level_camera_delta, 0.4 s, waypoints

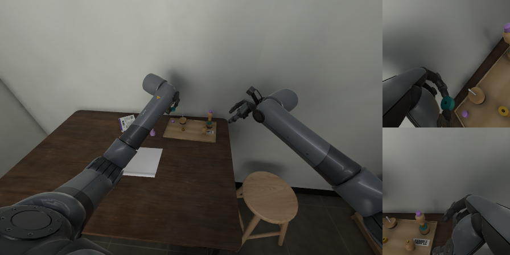R 180 410 541, -61 78 14, 32 8 94, 31, tips 17 13 124, 26 79 125, 6 44 75, -13 40 67. L -98 456 655, -6 99 9, -34 6 -94, 10, tips 17 -28 107, 26 -64 108, 6 -44 66, -13 -41 58. Base. Head 21 41. Camera 552, 0 66 75, 100 0 0

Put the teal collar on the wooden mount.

R500500500500500500501t500500500i500500500m500500500r500500499 L521530516500492500496t501498499i500504498m500500500r500500500 B500500499 E501500
